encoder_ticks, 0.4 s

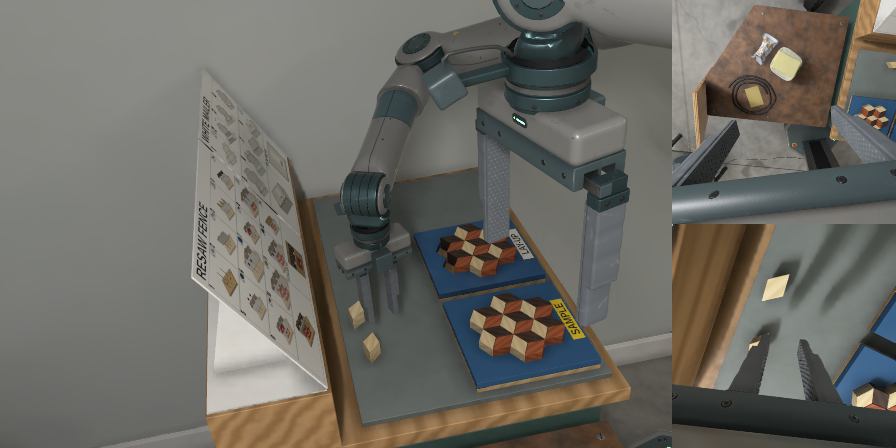R joints 67 48 -88 93 -107 75 -45, 604 -319 81, -1 0 -100, -100 -4 1, 39. L joints 121 31 -102 82 -65 98 -130, 647 198 549, 0 0 -100, 0 -100 0, 128. Torso joints 925. Base. Camera 965 610 955, -26 -79 -56, -91 39 -13
2806,2590,1042,3105,832,2907,1539,39,3420,2401,889,2980,1308,3163,568,128,925,0,0,2048

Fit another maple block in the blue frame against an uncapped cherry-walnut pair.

2806,2520,1050,3012,832,2901,1543,39,3421,2402,889,2982,1309,3162,570,128,925,0,0,2048
